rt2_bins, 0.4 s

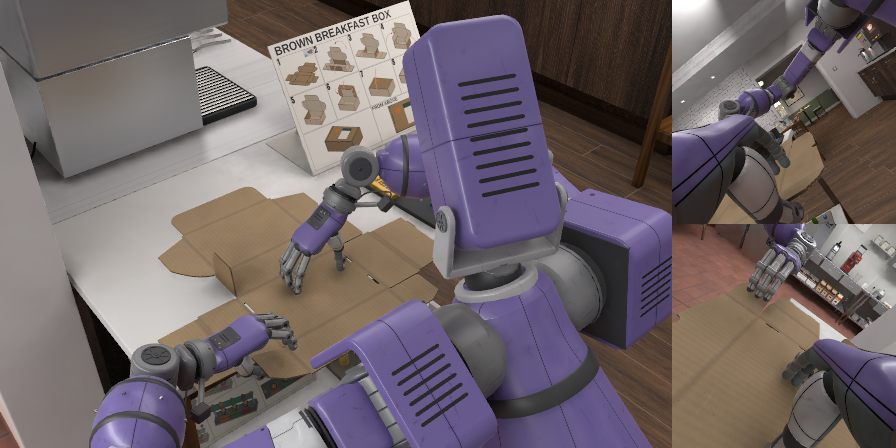R 525 -32 876, 1 2 -100, 3 100 2, 87, tips 15 -5 124, 21 97 126, 4 95 125, -12 99 122. L 395 146 888, 2 -60 -80, -3 80 -60, 42, tips 15 -17 125, 21 -75 125, 4 -74 125, -12 -75 122. Base. Camera -320 569 1783, 63 -48 -60, -62 -79 -2

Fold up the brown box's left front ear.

0 128 128 128 128 128 128 26 128 128 128 128 128 128 128 128 128 128 128 128 127 106 157 135 129 128 125 128 131 127 128 127 128 129 125 128 128 126 128 128 128 128
